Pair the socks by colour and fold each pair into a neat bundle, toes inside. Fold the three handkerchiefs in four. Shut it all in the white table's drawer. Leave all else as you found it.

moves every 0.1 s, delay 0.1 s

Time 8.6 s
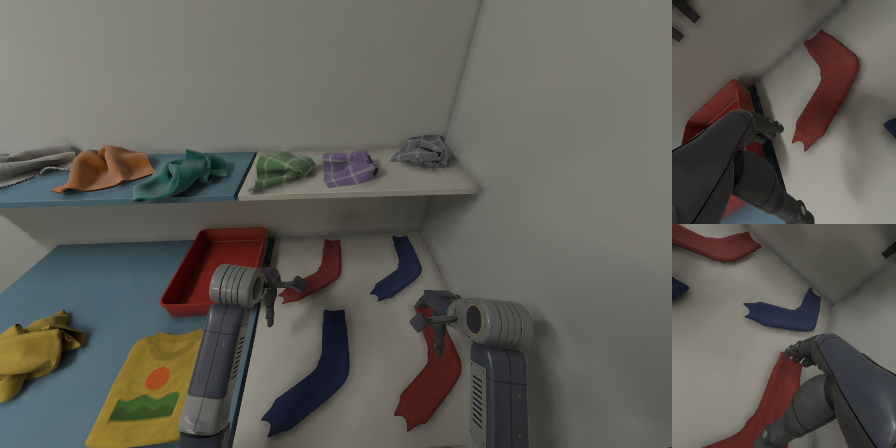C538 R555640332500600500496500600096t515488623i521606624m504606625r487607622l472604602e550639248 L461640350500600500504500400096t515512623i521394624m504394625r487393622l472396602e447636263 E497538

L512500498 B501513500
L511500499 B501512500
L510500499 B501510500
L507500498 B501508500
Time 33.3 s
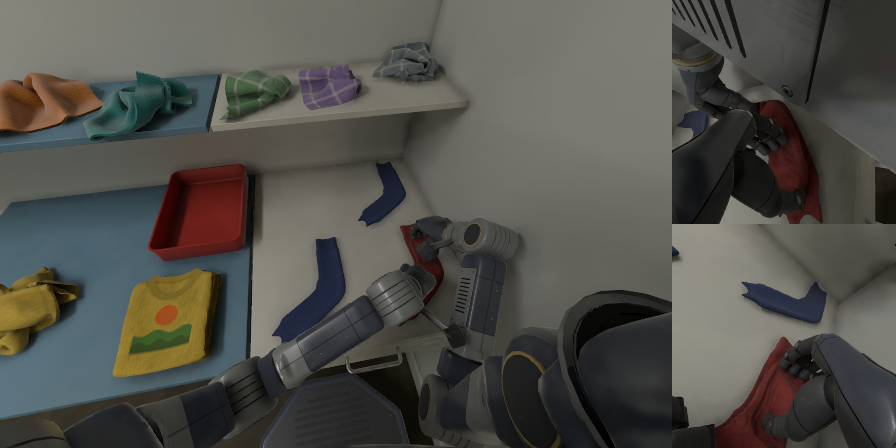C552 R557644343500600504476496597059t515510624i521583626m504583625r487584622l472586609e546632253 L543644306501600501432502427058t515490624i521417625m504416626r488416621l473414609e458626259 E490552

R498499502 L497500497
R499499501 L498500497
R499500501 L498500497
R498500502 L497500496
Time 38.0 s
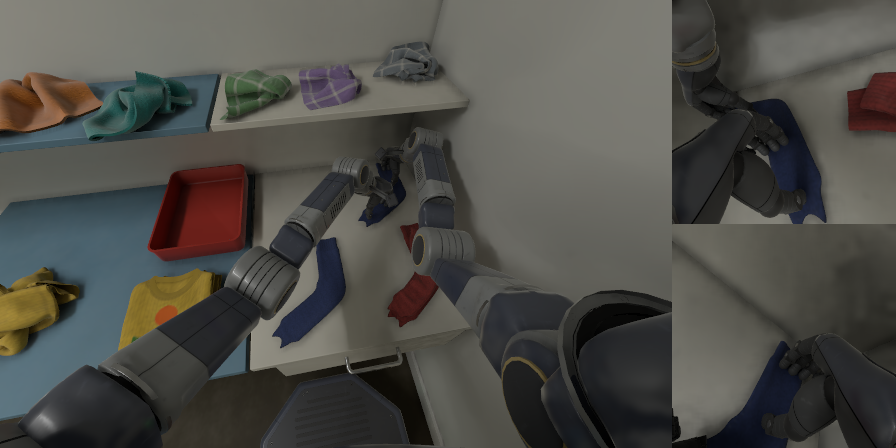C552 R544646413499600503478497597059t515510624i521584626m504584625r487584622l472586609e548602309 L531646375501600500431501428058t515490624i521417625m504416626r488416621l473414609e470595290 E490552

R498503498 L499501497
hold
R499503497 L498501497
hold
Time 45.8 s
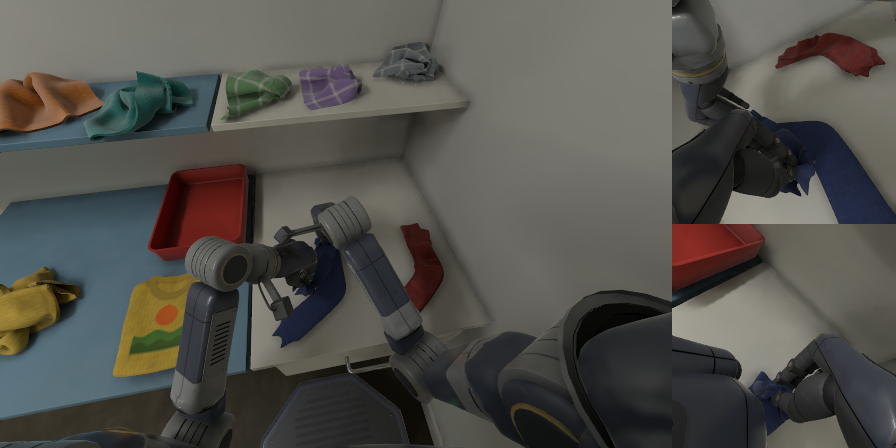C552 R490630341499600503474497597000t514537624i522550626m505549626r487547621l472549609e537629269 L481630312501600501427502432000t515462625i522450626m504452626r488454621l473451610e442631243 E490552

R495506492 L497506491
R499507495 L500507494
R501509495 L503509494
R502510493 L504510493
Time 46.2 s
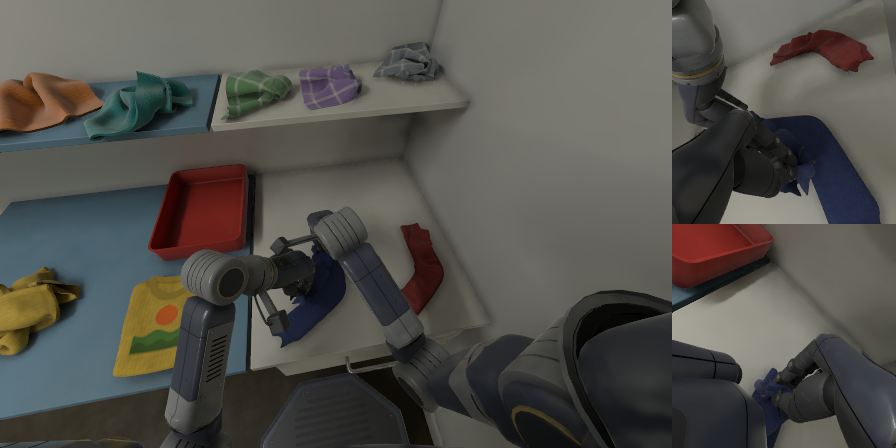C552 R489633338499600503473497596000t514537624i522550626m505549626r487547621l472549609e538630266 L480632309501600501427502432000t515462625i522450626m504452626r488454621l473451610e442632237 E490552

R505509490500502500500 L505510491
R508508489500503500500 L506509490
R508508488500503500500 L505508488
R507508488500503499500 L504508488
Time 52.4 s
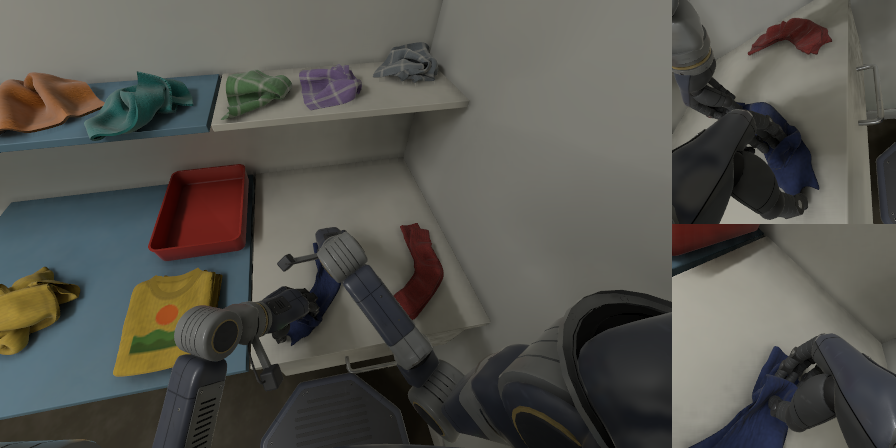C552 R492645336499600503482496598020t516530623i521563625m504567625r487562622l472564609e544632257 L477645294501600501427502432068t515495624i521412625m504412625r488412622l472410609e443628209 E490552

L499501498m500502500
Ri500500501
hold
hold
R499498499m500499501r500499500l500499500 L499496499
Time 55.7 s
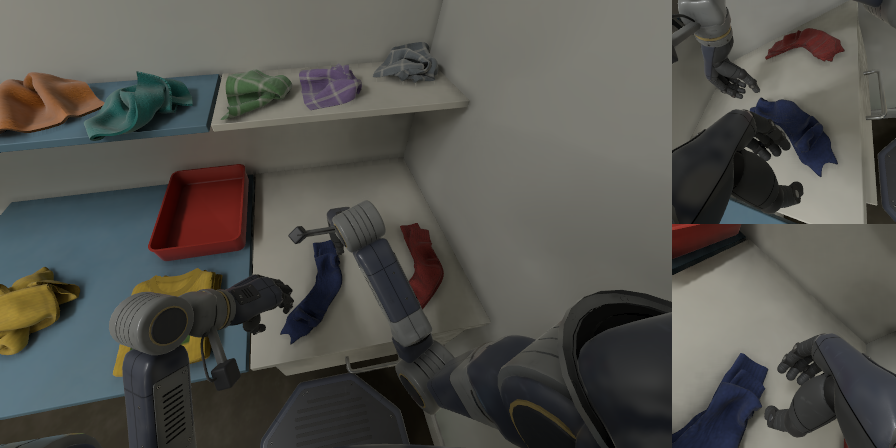C552 R500632341500600500484500599042t515518624i521576626m504575626r488575622l473576609e539630266 L466629293502600501427502431041t515482624i521425625m504425625r488424622l472424609e444631221 E490552

R487509508496502500500t500502500i500495500r500496500 L479497503t500498500r500503500l500501500
R489510506t500502499i500497499m500498499 L478497504t500498500m500502500
R490511504t501514497i499492498m500496498 L478497504t501486497i500507498m500504499
R492512503500500500500t500502500i500498500m500498500 L479498504t500497500i500502500m500501500
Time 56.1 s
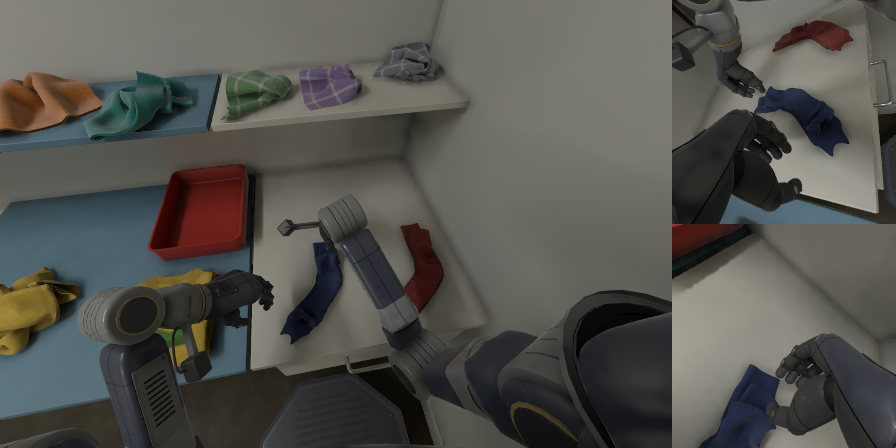C552 R494637345501600495486505599030t515524624i521568625m504569625r488569622l472571609e537629270 L456627295502600501428502431032t515477624i521430625m504430625r488429622l472427609e445631226 E490552

R494512502t501509498i500495499m500496499 L481498504t500502500i500499500
R495510501t499495502i500504501m500501501 L484499504i500496501m500498500
R497508499 L487499503m500499500
hold
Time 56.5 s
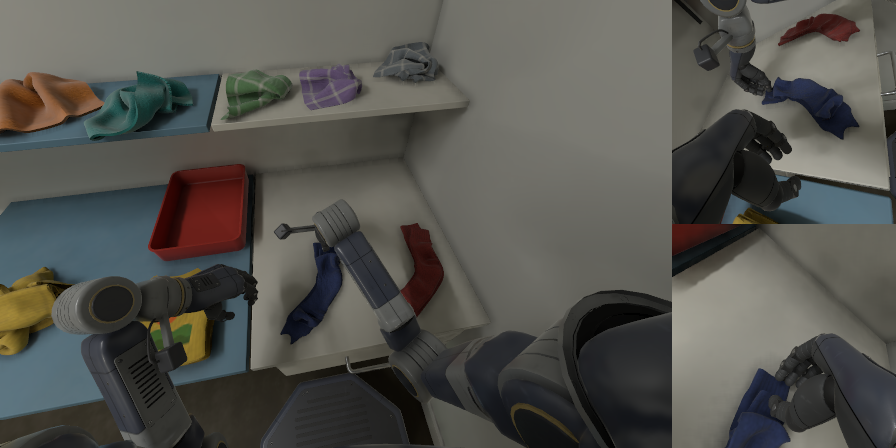C552 R491642346501600495486505599022t516529624i521566625m504567625r488569622l472571609e537629270 L449627298502600501428502431030t515476624i521431625m504430625r488429622l472427609e444632233 E490552

R499501499t500498500 L497500499
hold
R500500499
hold
L500500499
hold
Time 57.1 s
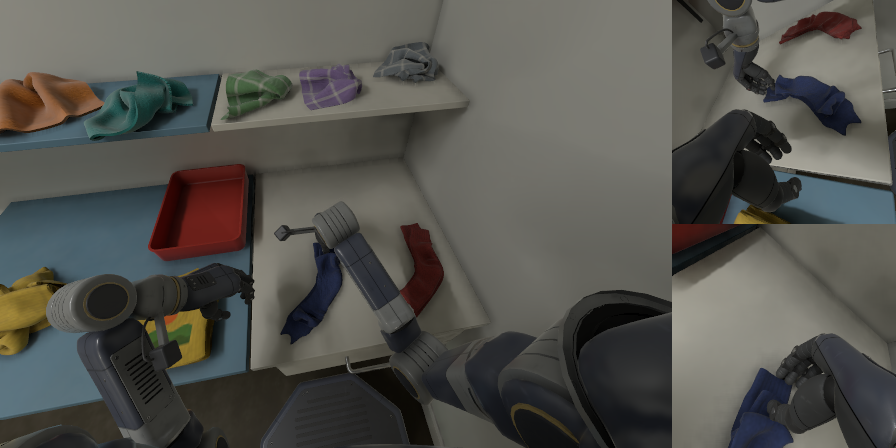C552 R491642346501600495486505599028t515526624i521568625m504568625r488569622l472571609e537629269 L447626298502600501428502431031t515476624i521430625m504430625r488429622l472427609e444632234 E490552

R500500499
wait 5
R499501499
R499503499
R500503498
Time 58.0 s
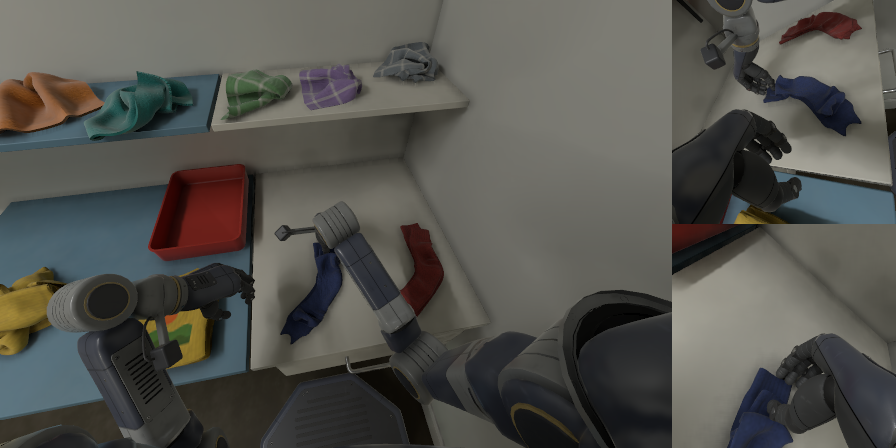C552 R491643346501600495486505599028t515526624i521568625m504568625r488569622l472571609e537629269 L448626298502600501428502431031t515476624i521430625m504430625r488429622l472427609e444632234 E490552

R500503498
R499503499
R499503499
R499502499
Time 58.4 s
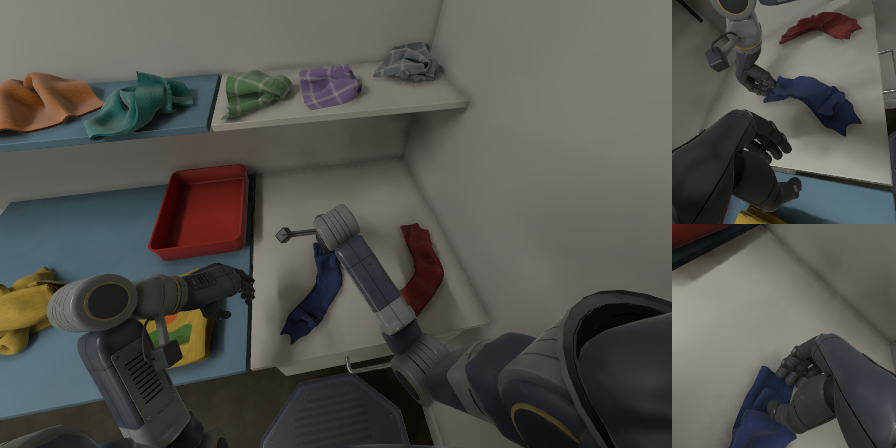C552 R492644346501600495486505599028t515526624i521568625m504568625r488569622l472571609e538629268 L448626298502600501428502431031t515476624i521430625m504430625r488429622l472427609e444632234 E490552

R499502499
hold
R500502499
hold
hold
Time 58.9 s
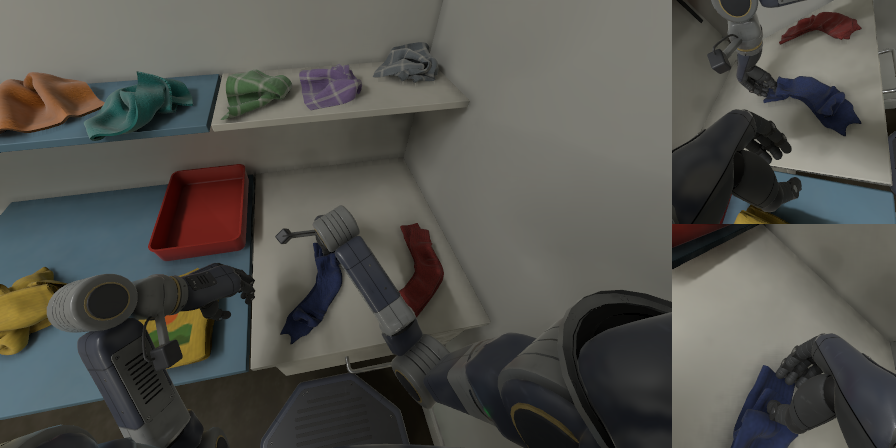C552 R491645346501600495486505599028t515525624i521568625m504568625r488569622l472571609e538629268 L447626298502600501428502431031t515476624i521430625m504430625r488429622l472427609e444632234 E490552

Rm499501500
R499503498
hold
Ri501501500
Rm500501500
hold
Rm500502501
R500502499
Rt500499501i500501501m501502501
Rt500504500i500497500m500496500r500495500l500495500
R499502500t500505500i500496500m500495500
R499503501t500506500i500495500r500494500l500495500
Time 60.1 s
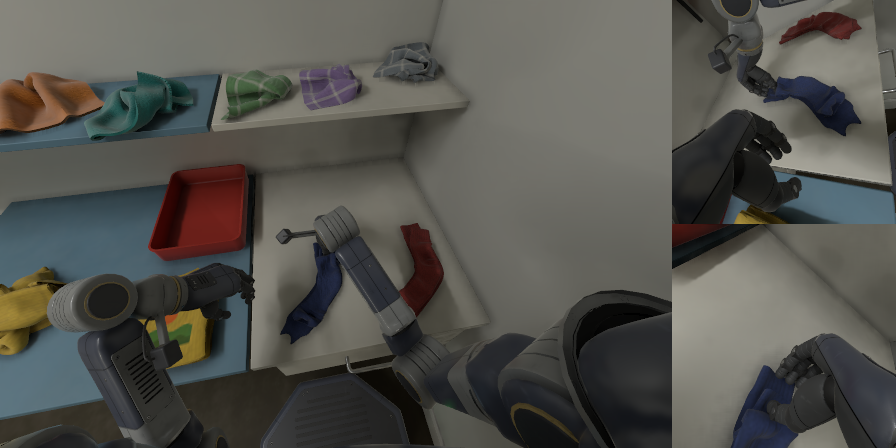C552 R491645346500600495486505599027t515526625i521567625m504568625r488568622l472570609e538629268 L447626298502600501428502431031t515476624i521430625m504430625r488429622l472427609e444632234 E490552

R499502502t500505500i500496500m500495500r500494500l500495500
R499502502t500505500i500496500m500496500r500494500l500495500
Rt500506499i500496500m500496500r500494500l500495500
R499502501t500506499i500496500m500495500r500494500l500495500
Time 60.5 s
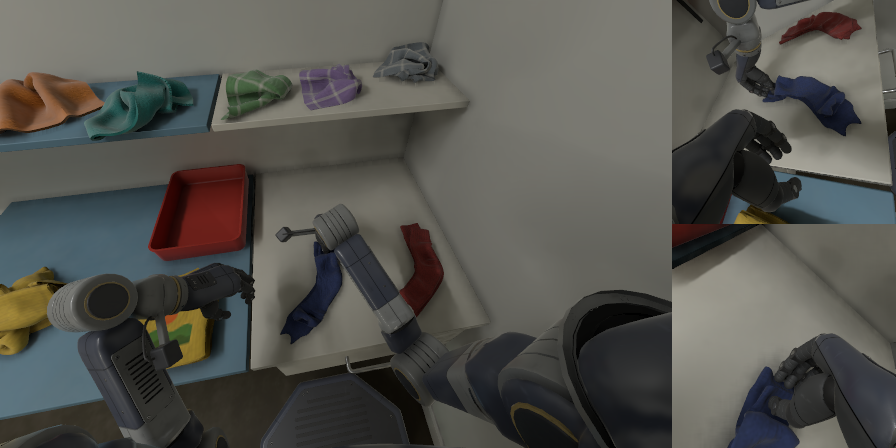C552 R491645347500600495486505599016t515531625i521562625m504561625r488560622l472563609e537629269 L447626298502600501428502431031t515476624i521430625m504430625r488429622l472427609e444632234 E490552

R499502502i500496500r500494500l500495500
R500502502t500504500i500496500m500495500r500494500l500495500
R500502502t500504500i500496500m500495500r500494500l500495500
R499502501t500504500i500496500m500495500r500494499l500495500
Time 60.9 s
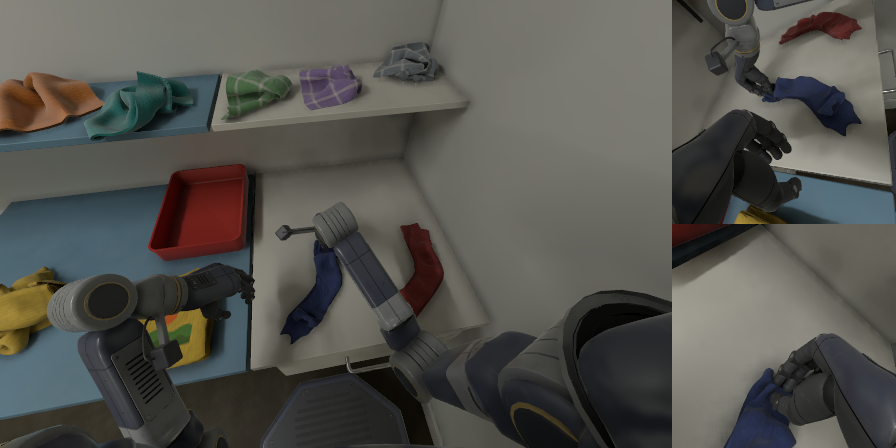C552 R491645348500600495486505599006t515536624i521556625m504556625r488553622l472557609e537629270 L447626298502600501428502431031t515476624i521430625m504430625r488429622l472427609e444632234 E490552

Rt500505500i500496500m500495500l501495500
Rt500506500i500496500m500495500l501495500
R500503499t500502500i500495500m500495500r500499500
Ri500494499
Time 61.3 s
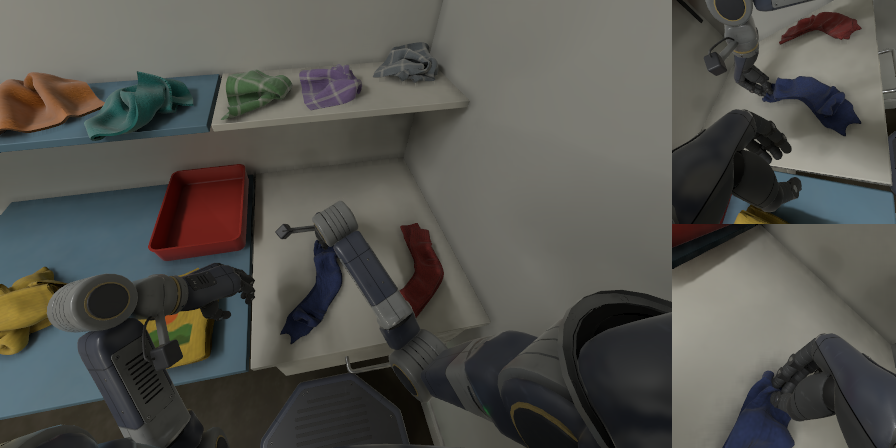C552 R491645349500600495486505599000t515537625i521553626m504551626r488547621l472551609e537629270 L448626298502600501428502431031t515476624i521430625m504430625r488429622l472427609e444632235 E490552

Rt501507498i500497499m500498499
Rt502523492i499491496m501494497
Rt504538483i498484492m501490494
Rt506547474i497478489m502487493
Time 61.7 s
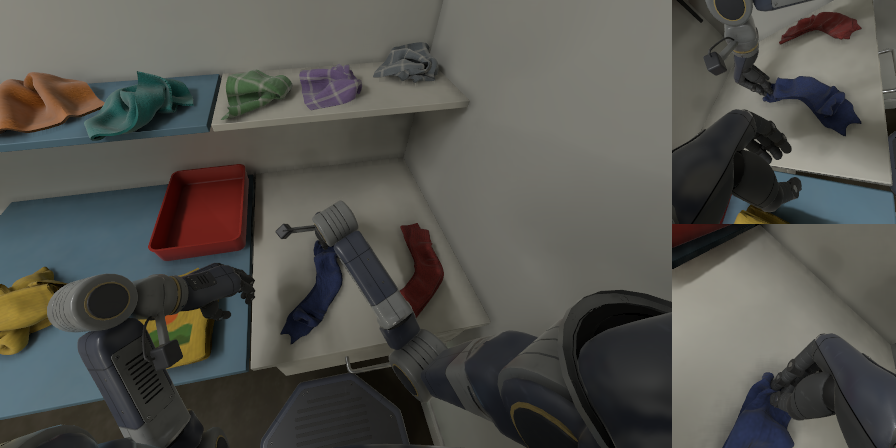C552 R491645349500600495486505599000t515536626i522550625m504549626r488547621l473549609e537629270 L448626298502600501428502431031t515476624i521430625m504430625r488429622l472427609e444632234 E490552

Rt507546474i497477488
hold
hold
Rt507544475
hold
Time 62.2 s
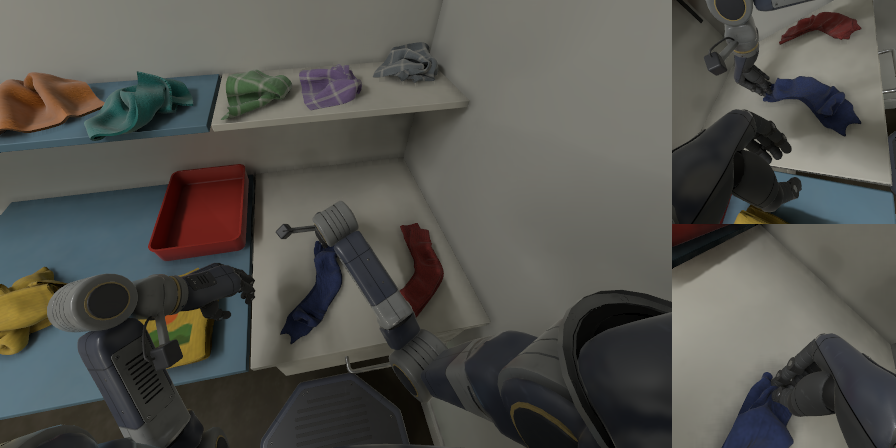C552 R491645349500600495486505599000t515541625i522552626m502548626r488547621l473549609e537629270 L447626298502600501428502431031t515476624i521430625m504430625r488429622l472427609e444632235 E490552

hold
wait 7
R499498498
R499492498
R499486497
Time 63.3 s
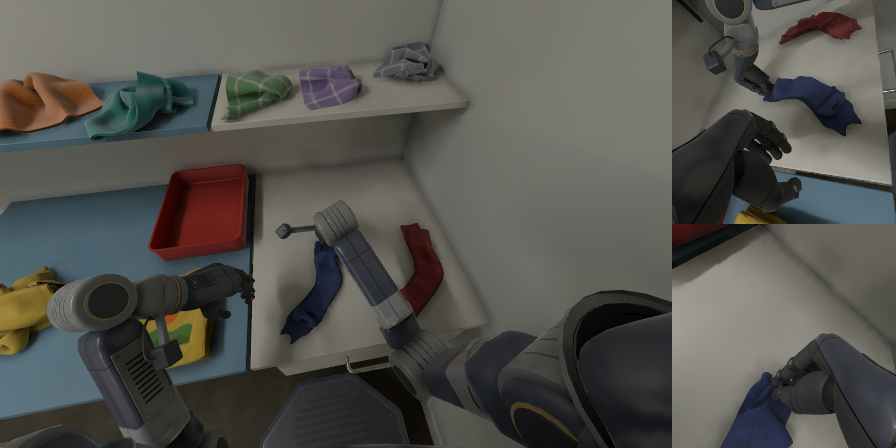C552 R491645349501600495486505599000t515542625i522553626m502548626r488547621l473549609e537629270 L447626298502600501428502431031t515476624i521430625m504430625r488429622l472427609e444632235 E490552

R500481496t506542475
R500479495502500500500
R500479494504500500500
R500479494505500500500
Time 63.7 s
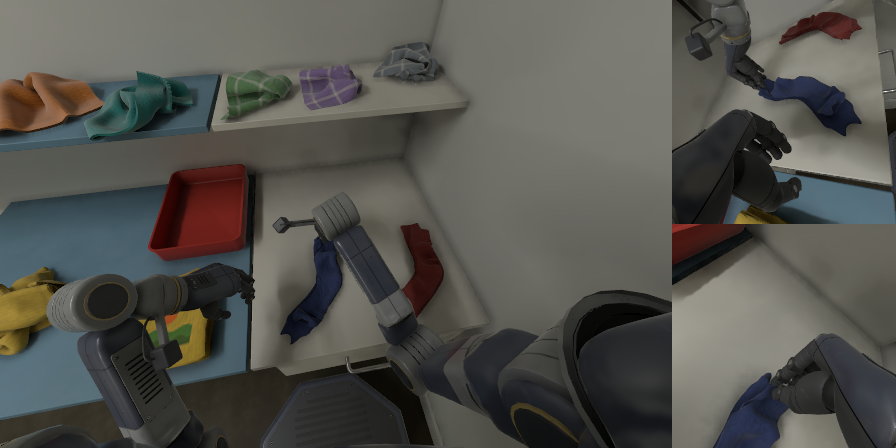C552 R492637344501600497484503599000t515543625i522553626m502549626r488547621l473549609e537629269 L449628294502600501429502429031t515476624i521430625m504430625r488429622l472427609e446633230 E490552

R500480494505500501500
R499484494505500501500
R500488494503500500500
hold
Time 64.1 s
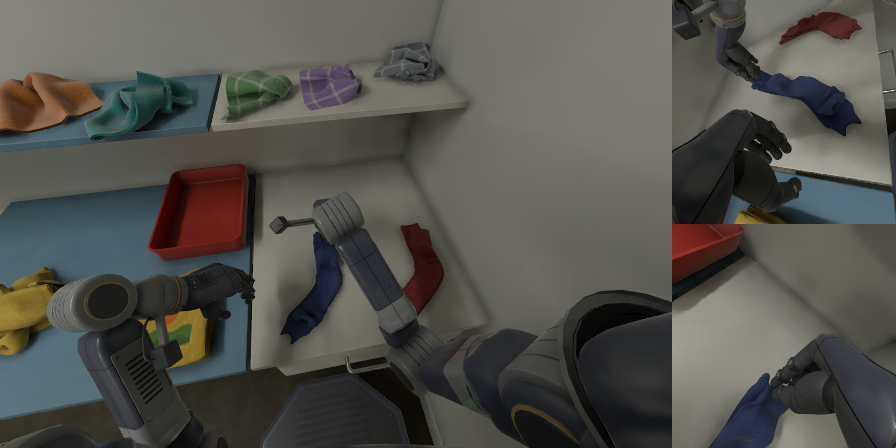C552 R492628345499600504486496599000t515543625i522553626m502549626r488547621l473549609e535628272 L448626298502600501428502431031t515476624i521430625m504430625r488429622l472427609e444632234 E490552

R499498499
hold
hold
R499500499501500500500
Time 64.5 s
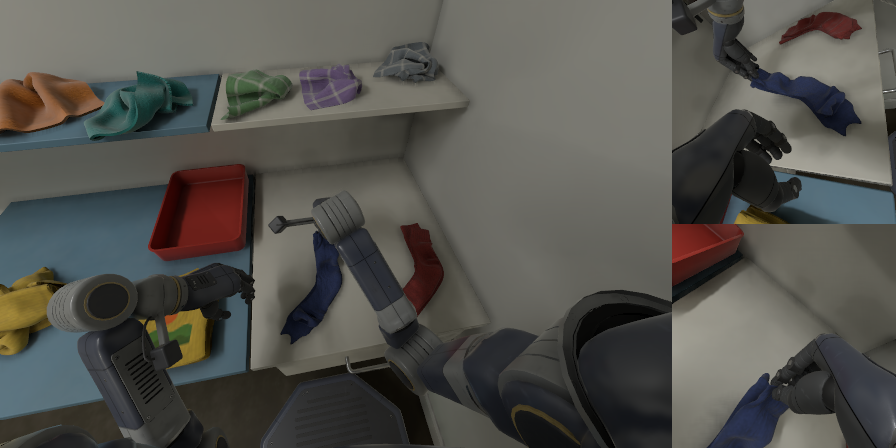C552 R492627345500600504486496599000t515543625i522553626m502549626r488547621l473549609e535628272 L448626298502600501428502431031t515476624i521430625m504430625r488429622l472427609e444632234 E490552

hold
hold
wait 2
R500493495502500500500
R501486491504500500500
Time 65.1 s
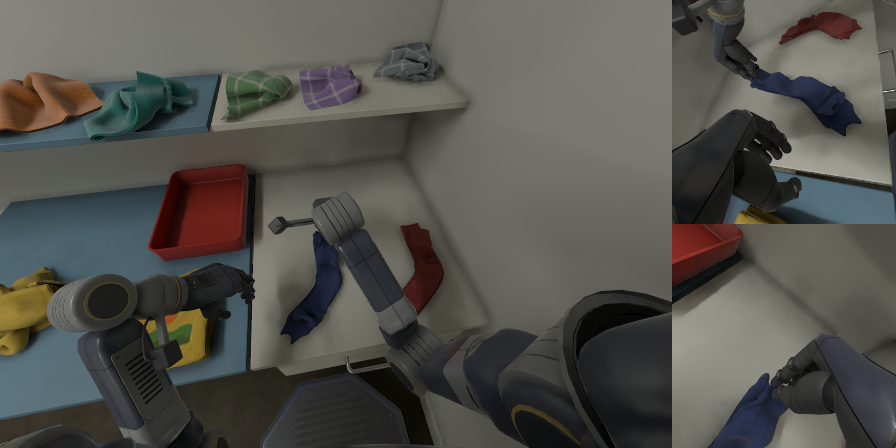C552 R492627345500600505486495599000t515543625i522553626m502549626r488547621l473549609e535628272 L448626298502600501428502431031t515476624i521430625m504430625r488429622l472427609e444632234 E490552

R501481487506500501500
R501477484507500501500
R502475482508500501500
R501474482508500501500
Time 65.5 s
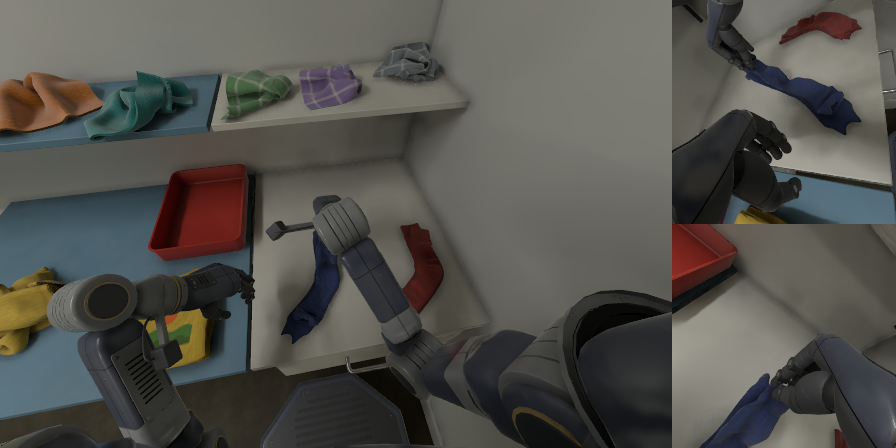C552 R492619340498599514486486598000t515543625i522553626m502549626r488547621l473549609e535628270 L448626298502600501428502431031t515476624i521430625m504430625r488429622l472427609e444632234 E490552

R501474482508500501500
R501474481508499501500
R501476481508499501500
R500477482508499501500
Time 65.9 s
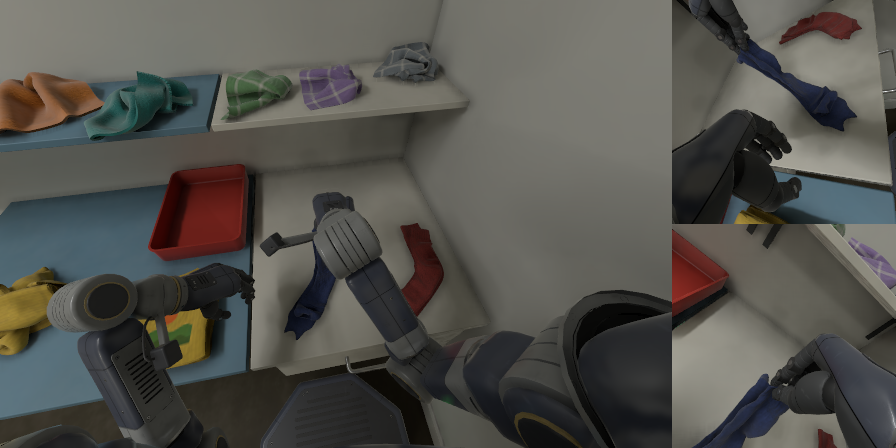C552 R493607333496596526486474595000t515543625i522553626m502549626r488547621l473549609e535628269 L448626298502600501428502431031t515476624i521430625m504430625r488429622l472427609e444632234 E490552

R500481485507499501500
R500486488505499501500
R499493493503499500500
hold
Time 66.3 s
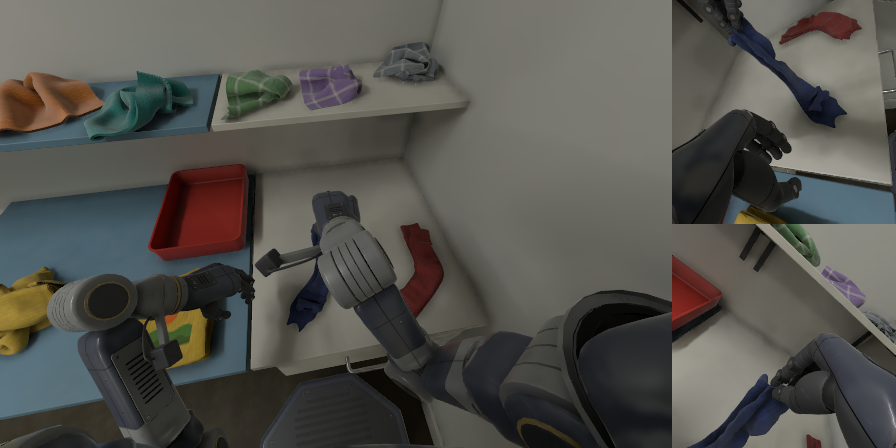C552 R493599328495593535485464592000t515543625i522553626m502549626r488547621l473549609e534628269 L448626298502600501428502431031t515476624i521430625m504430625r488429622l472427609e444632234 E490552

hold
hold
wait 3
R499499499 L499501499
R499497499e501497500 Le500497498
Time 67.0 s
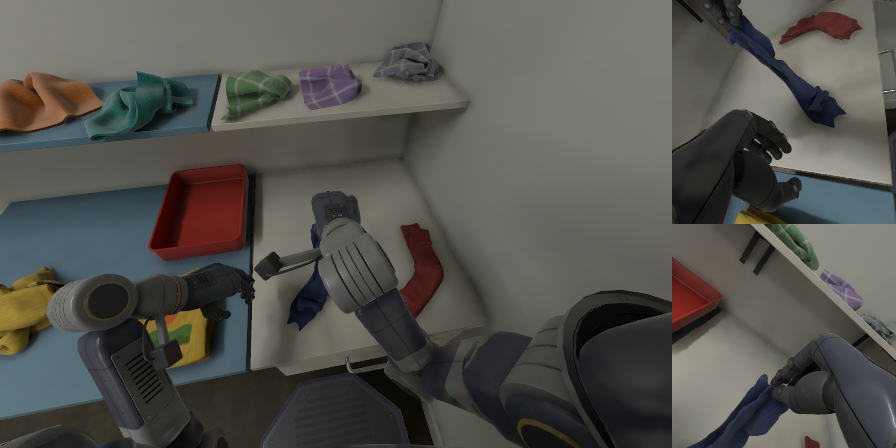C552 R493598327494593537485463592000t515543625i522553626m502549626r488547621l473549609e534628269 L448626298502600501428502431031t515476624i521430625m504430625r488429622l472427609e444632234 E490552

R499494498e501494499 L499501499e501494495
R499491498e501491499 Le503491492
R500489498e502489500 Le503488490
R499486499e502486500 Le504485488
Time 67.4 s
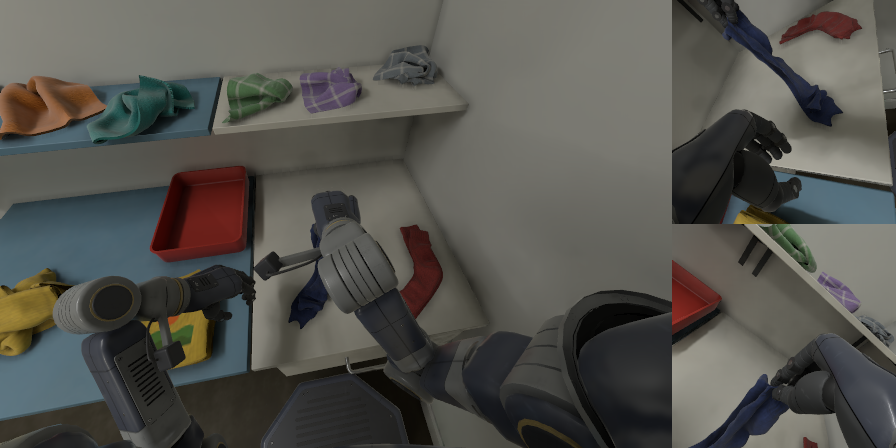C552 R493598327494593537485463592000t515543625i522553626m502549626r488547621l473549609e534628269 L447628298502600501428502431031t515476624i521430625m504430625r488429622l472427609e445631232 E490552

R499484499e501484499 L499501499e504483486
R499482498e501482499 Le504480485
R499481498e502481499 Le504479486
R499480499e502480500 Le504478487
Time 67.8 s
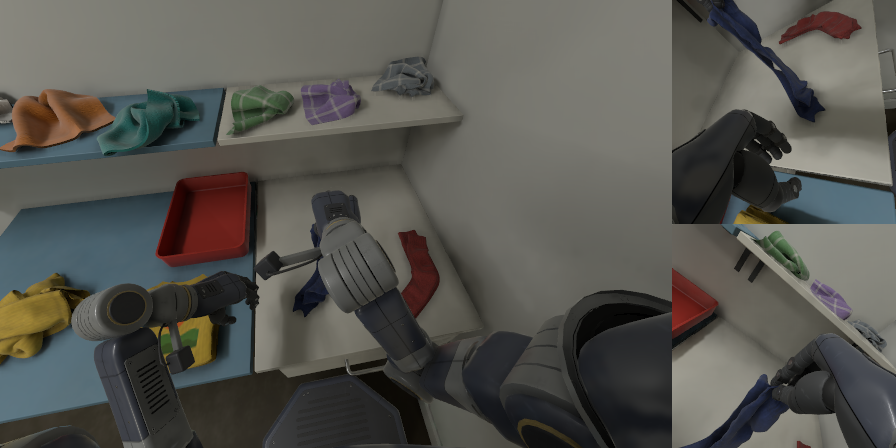C552 R495603328494593537484463591000t515543625i522553626m502549626r488547621l473549609e536632271 L449639299502600501429502430031t515476624i521430625m504430625r488429622l472427609e449635226 E490552

R499480499e501480500 Le504478488
R499480499e501480500 Le503478489
R499480498e501480500 Le502478490
R499480498e502480499 Le502478491
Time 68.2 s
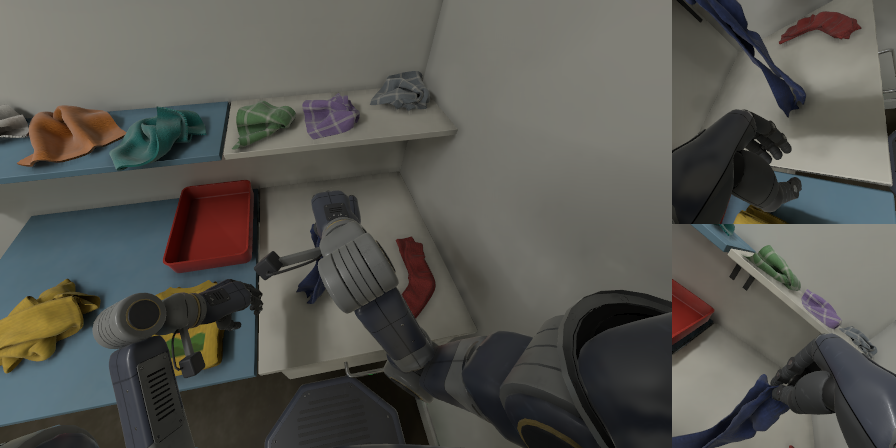C553 R491600329494593537483463591000t515543625i522553626m502549626r488547621l473549609e532630272 L445647299502600501429502429031t515476624i521430625m504430625r488429622l472427609e448632220 E490552

R499482498e502482499 Le502479493
R499484499e502484499 Le501482495
R499486499e501486500 Le501485497
R499488499e501488500 L499499499e500488498
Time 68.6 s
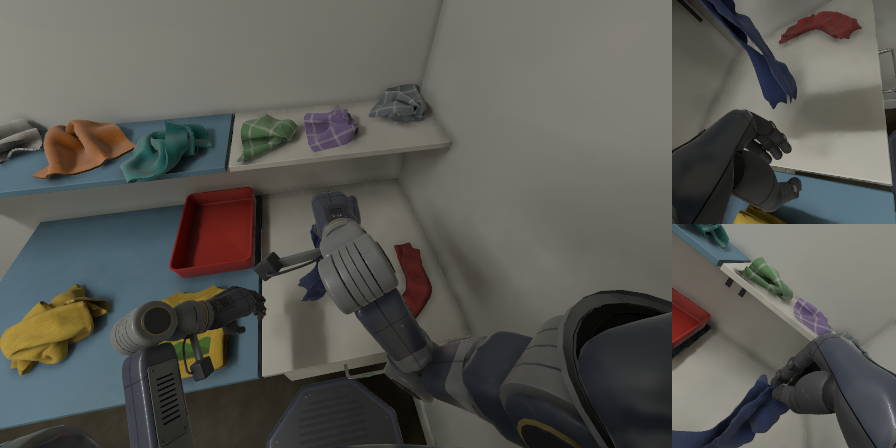C552 R493599326494593537484463591000t515543625i522553626m502549626r488547621l473549609e535629269 L448654297502600501429502430031t515476624i521430625m504430625r488429622l472427609e451629213 E490552

R499490498e501491500 Le499491499
R499493498e501494500
Re501497500
hold
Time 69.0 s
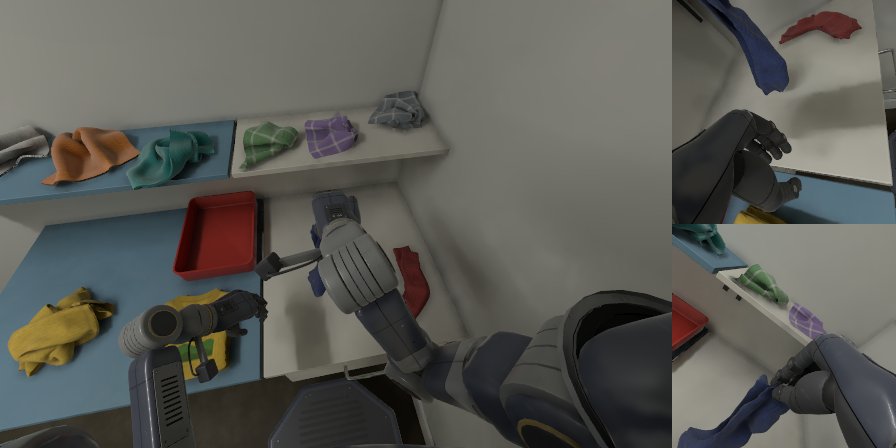C552 R494600327494593537483463591000t515543625i522553626m502549626r488547621l473549609e535630270 L448659298502600501429502430031t515476624i521430625m504430625r488429622l472427609e452630212 E490552

hold
hold
hold
hold
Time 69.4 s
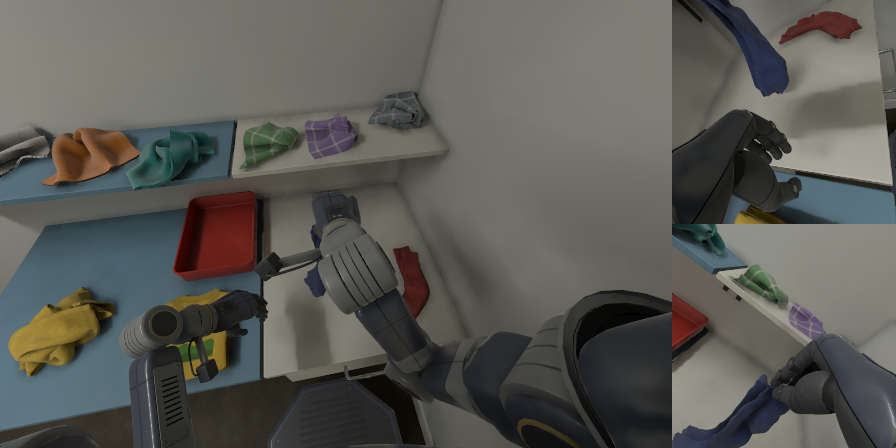C552 R494600327494593537483463591000t515543625i522553626m502549626r488547621l473549609e535630270 L448660298502600501429502430031t515476624i521430625m504430625r488429622l472427609e452630212 E490552

hold
hold
hold
hold
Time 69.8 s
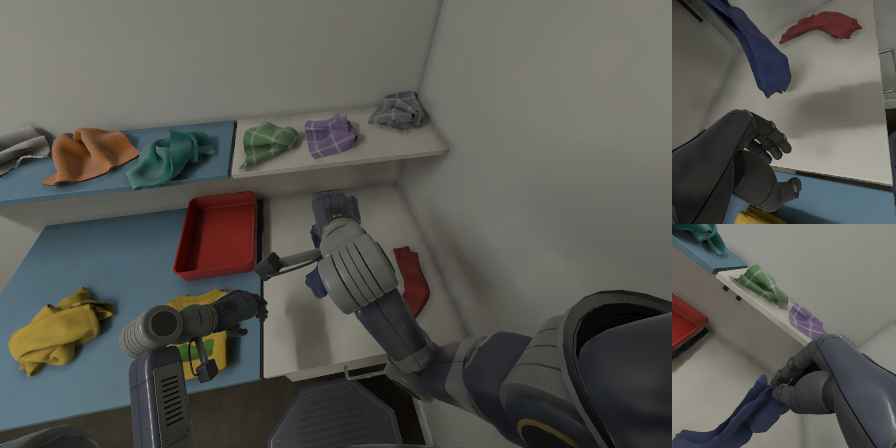C552 R494600327494593537483463591000t515543625i522553626m502549626r488547621l473549609e535630270 L448660298502600501429502430031t515476624i521430625m504430625r488429622l472427609e452630212 E490552

hold
hold
hold
hold
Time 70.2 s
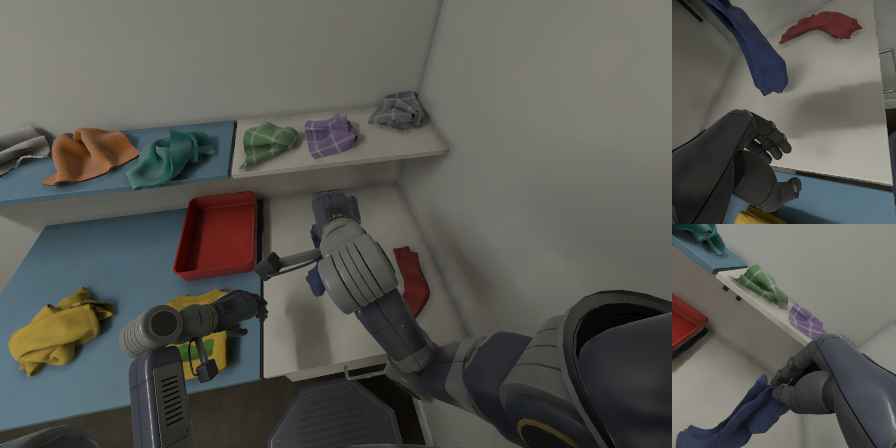C552 R494600327494593537483463591000t515543625i522553626m502549626r488547621l473549609e535630270 L448660298502600501429502430031t515476624i521430625m504430625r488429622l472427609e452630212 E490552

hold
hold
hold
hold
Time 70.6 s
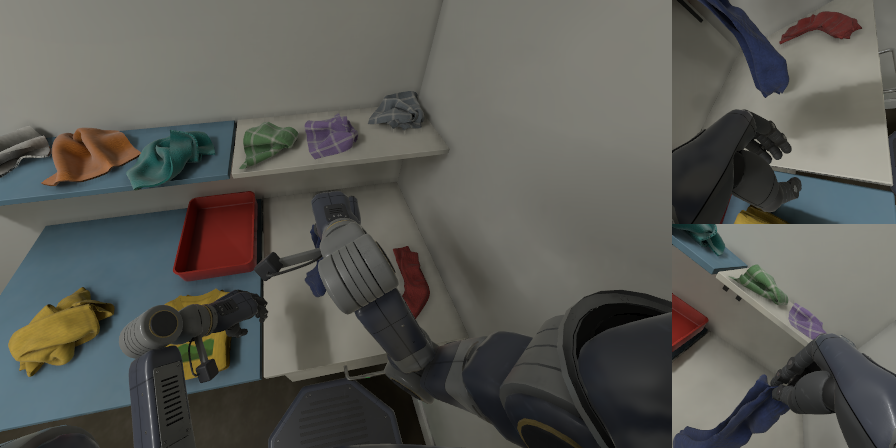C552 R494600327494593537483463591000t515543625i522553626m502549626r488547621l473549609e535630270 L448660298502600501429502430031t515476624i521430625m504430625r488429622l472427609e452630212 E490552

hold
hold
R495504494
R492509489
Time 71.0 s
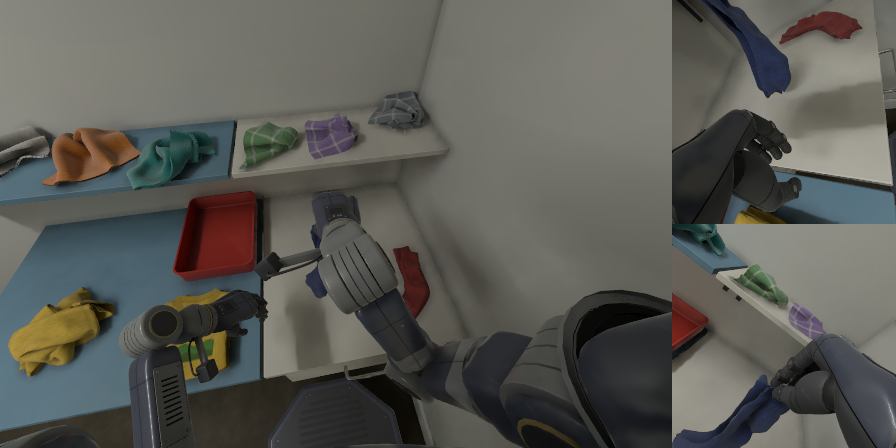C552 R494600327494593537483463591000t515543625i522553626m502549626r488547621l473549609e535630270 L448660298502600501429502430031t515476624i521430625m504430625r488429622l472427609e452630212 E490552

R491513486
R492515487
R493517491
R496517496
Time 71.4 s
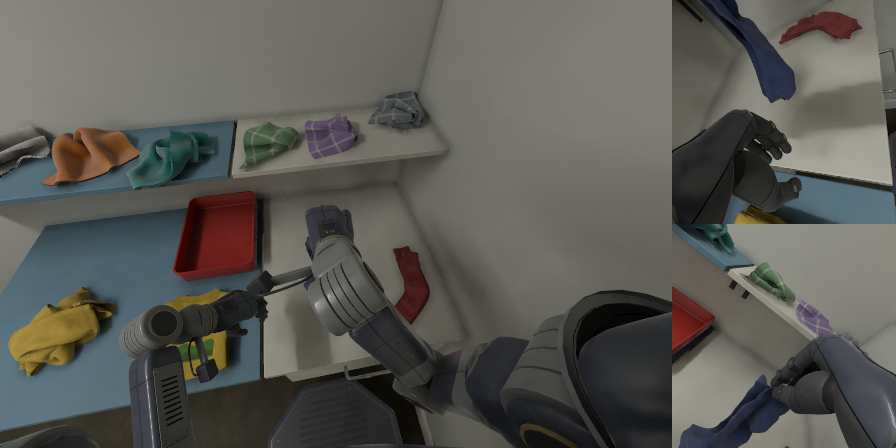C552 R491606322494593537483463591000t515543625i522553626m502549626r488547621l473549609e539632265 L448660298502600501429502430031t515476624i521430625m504430625r488429622l472427609e453630212 E490552

R503516504499501501500
R509515511498501500500
R512514516498500500500
R512514518498499500500
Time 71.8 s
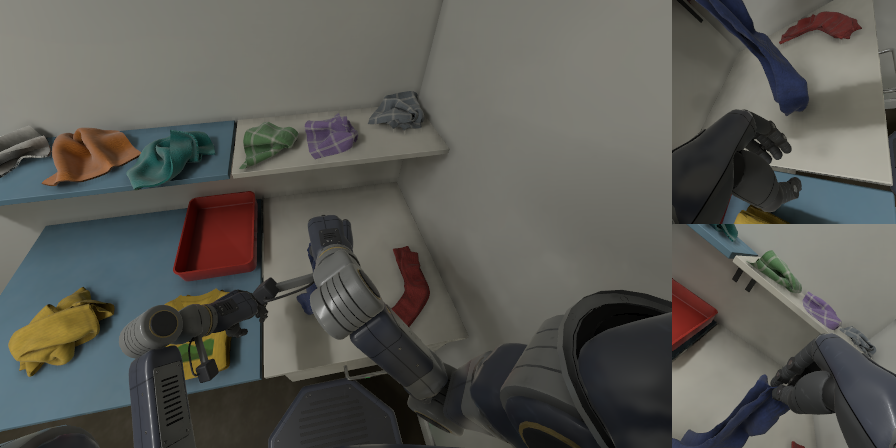C552 R492612324494593536484464592000t515543625i522553626m502549626r488547621l473549609e545633259 L448660298502600501429502430031t515476624i521430625m504430625r488429622l472427609e452630213 E490552

R511515517498500499500
R510515515498500499500
R510516514498500500500
R510517513498500500500
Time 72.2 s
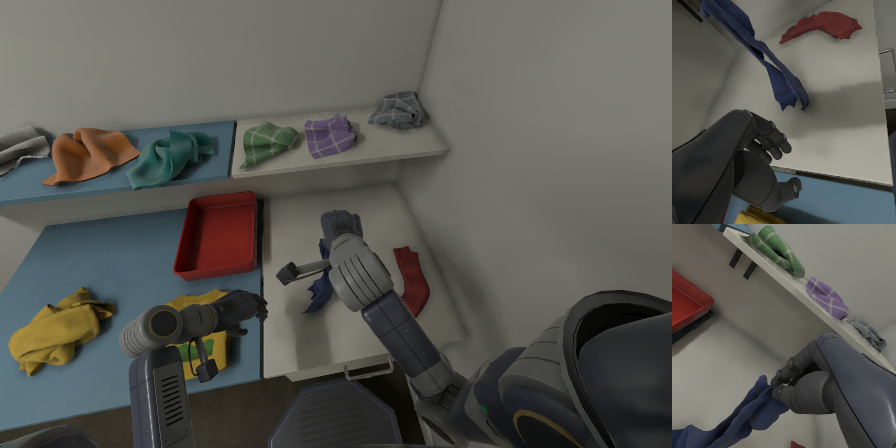C552 R497619331494595532484467593000t515543625i522553626m502549626r488547621l473549609e548634255 L448660298502600501429502430031t515476624i521430625m504430625r488429622l472427609e452630212 E490552

R510518513498500499500
R509518513498500499500
R509518513498500500500
R509517513498500500500
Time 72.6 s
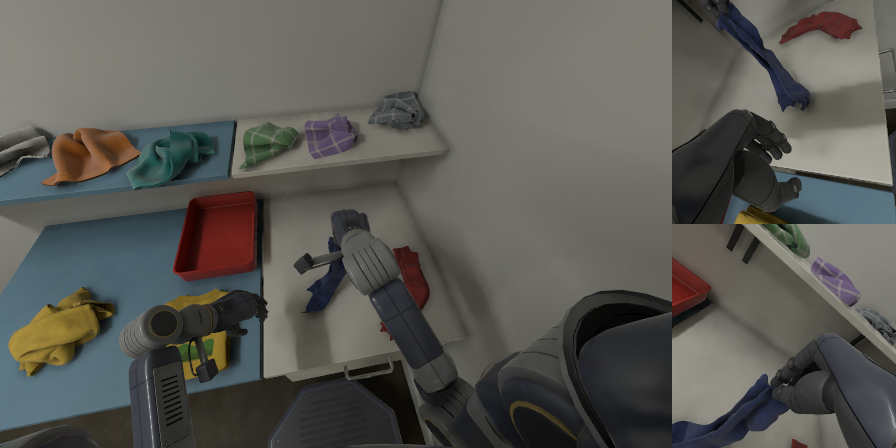C552 R502627338495596529483471594000t515543625i522553626m502549626r488547621l473549609e549634252 L448660298502600501429502430031t515476624i521430625m504430625r488429622l472427609e452630212 E490552

R508518513498500499500
R507518514498500499500
R506517514498500500500
R505517514498500500500
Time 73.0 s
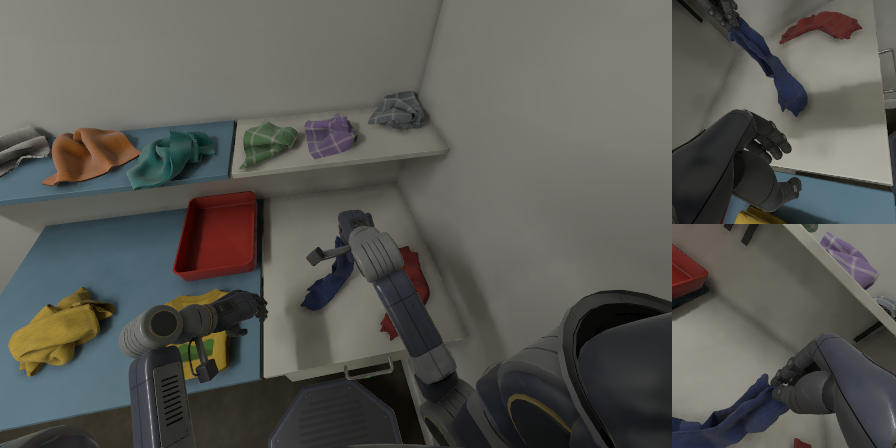C552 R506636345496597524483475595000t515543625i522553626m502549626r488547621l473549609e549634251 L448660298502600501429502430031t515476624i521430625m504430625r488429622l472427609e452630212 E490552

R504517514498500499500
R503517515498501499500
R502517515497501500500
R501517515497500500500
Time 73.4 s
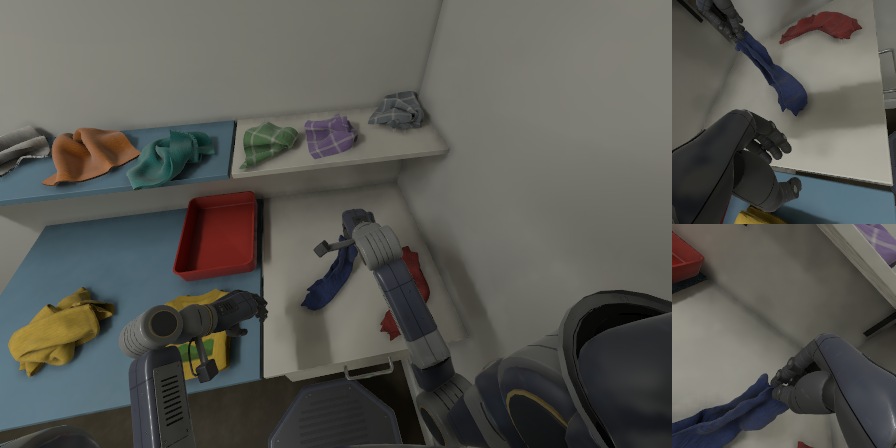C552 R509643351497598521483479596000t515543625i522553626m502549626r488547621l473549609e548634254 L448660298502600501429502430031t515476624i521430625m504430625r488429622l472427609e452630212 E490552

R500517516498500499500
R501516517498500499500
R500516518498500500500
R499516518498500500500
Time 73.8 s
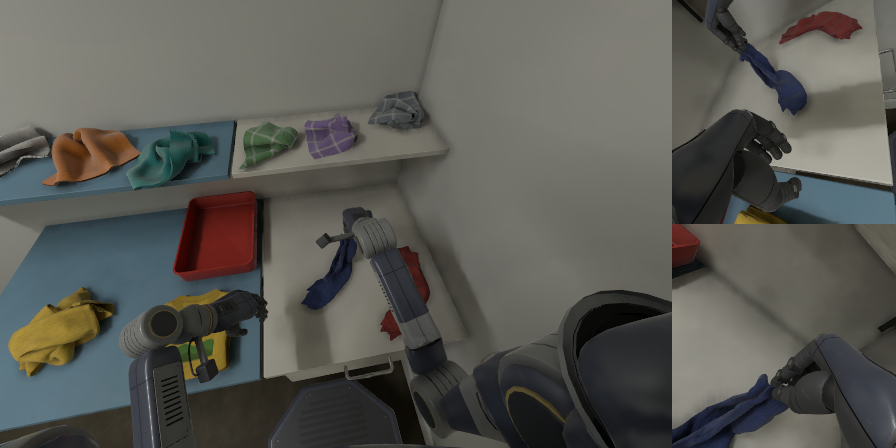C552 R509652360497599516483484597000t515543625i522553626m502549626r488547621l473549609e546633259 L448660298502600501429502430031t515476624i521430625m504430625r488429622l472427609e452630212 E490552

R499516518498500499500
R499515518498500499500
R498515518498500500500
R497515518498500500500
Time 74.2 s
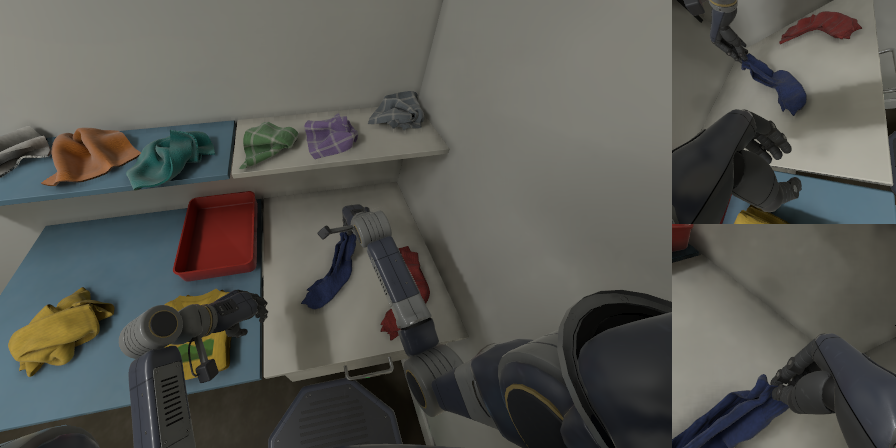C552 R509659368498599512483487598000t515543625i522553626m502549626r488547621l473549609e544632266 L448660298502600501429502430031t515476624i521430625m504430625r488429622l472427609e452630212 E490552

R496514518498500499500
R496513518
R496513519499500500500
R496513519
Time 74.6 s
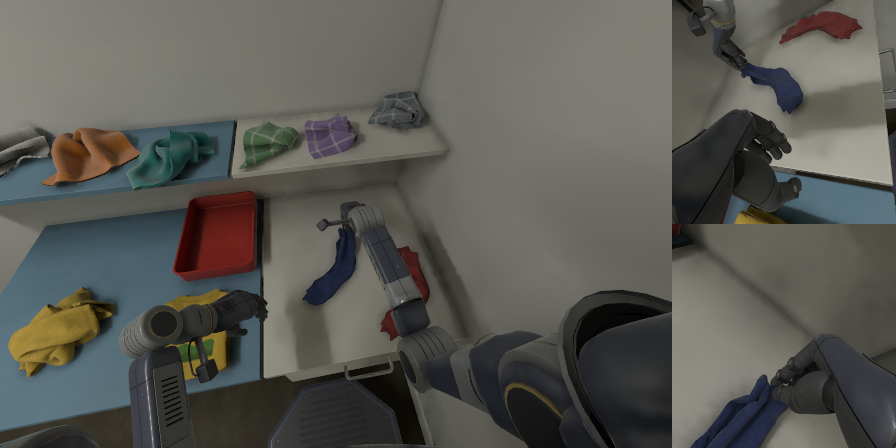C552 R508666377499600509483491598000t515543625i522553627m502549626r488547621l473549609e541630274 L448660297502600501429502430031t515476624i521430625m504430625r488429622l472427609e452630212 E490552

R496511518500500500500
R496510516500500500500
R497507513
R498505509499500499500
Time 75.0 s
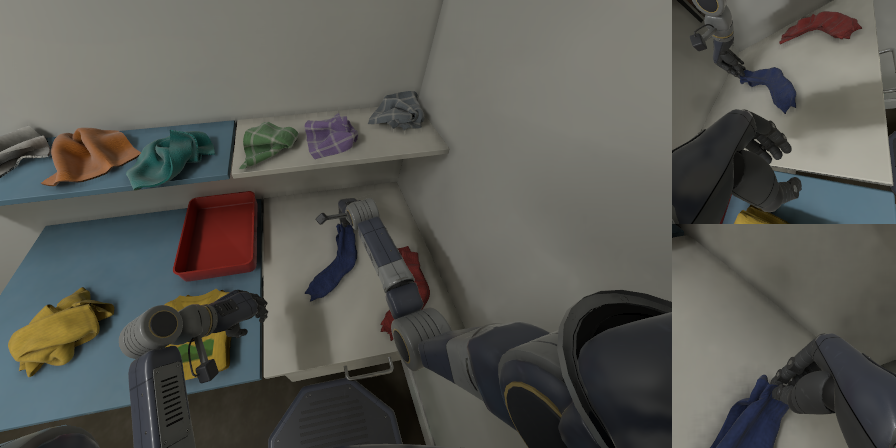C552 R507671385498600508483492598000t515543625i522553627m502549626r488547621l473549609e539627282 L448660297502600501429502430031t515476624i521430625m504430625r488429622l472427609e453630212 E490552

R499502504
R499500500
hold
hold
hold
